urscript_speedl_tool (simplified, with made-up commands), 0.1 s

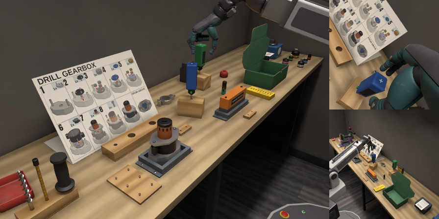R 139 287 996, 2 100 0, -97 2 23, 52, tips 15 14 122, 23 81 123, 6 81 123, -8 31 78, -18 32 70. Base. Camera 575, 0 48 88, 100 1 0

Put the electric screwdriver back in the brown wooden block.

speedl(in_tool([0.005, -0.010, -0.008, 0.00, 0.00, 0.00]), a=5)
rq_move(112)
set_thumb([0.000, 0.000, 0.000])
set_index([0.000, 0.000, 0.000])
set_middle([0.000, 0.000, 0.000])
set_ring([0.000, 0.000, 0.000])
set_little([0.000, 0.000, 0.000])
set_base([0.000, 0.000, 0.00])
